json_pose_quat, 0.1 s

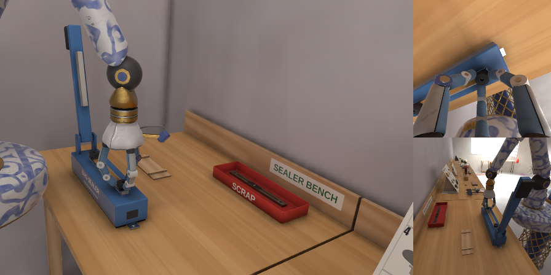R 371 -86 92, 0 0 -100, -86 -50 0, 26, tips 0 -21 147, 18 11 146, -19 9 147. Base. Camera 57 -813 490, 57 75 -33, 81 -57 9
{"arm": {"position": [0.371, -0.086, 0.092], "rotation": [0.001, 0.867, -0.498, -0.002], "gripper": 0.026, "thumb": [0.000, -0.021, 0.147], "index": [0.018, 0.011, 0.146], "middle": [-0.019, 0.009, 0.147]}, "base": [0.000, 0.000, 0.000]}

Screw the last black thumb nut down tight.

{"arm": {"position": [0.371, -0.085, 0.091], "rotation": [0.002, 0.960, -0.281, -0.002], "gripper": 0.031, "thumb": [0.000, -0.024, 0.147], "index": [0.020, 0.011, 0.146], "middle": [-0.020, 0.011, 0.147]}}
